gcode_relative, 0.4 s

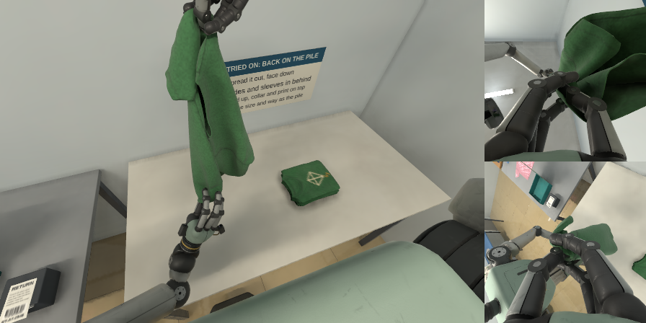R 498 -84 757, -1 61 -79, 62 -62 -48, 0, tips 0 5 142, 23 -13 139, 0 17 152, -23 -14 139. L 414 -37 379, 39 -58 72, 92 29 -26, 0, tips 0 -3 141, 23 10 140, 0 -14 150, -23 14 140. Base. Head -18 50. Camera 127 -25 855, 61 -20 -77, -31 -95 0

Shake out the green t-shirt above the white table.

T1 G91 G1 X2.5 Y-5.1 Z-12.4 A3.3 B4.6 C-3.7 S0.2
T2 G91 G1 X-14.8 Y16.0 Z-3.2 A-4.1 B10.2 C-9.1 S0.0
T2 M100 (thumb) 0.0 -1.1 -0.2
T2 M100 (middle) 0.0 1.0 -0.1
